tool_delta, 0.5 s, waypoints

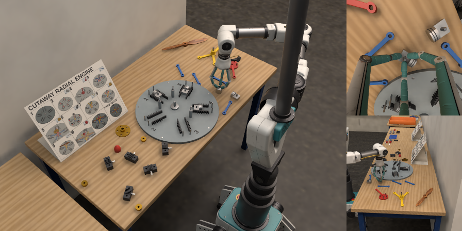R 244 1314 1348, 0 100 0, -29 0 -96, 15, tips 0 -14 199, 12 7 199, -12 7 200. Base. Camera 1346, 0 76 65, 100 1 0

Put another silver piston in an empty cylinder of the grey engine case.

R500500501500500500486t500508500i496497500m505497500
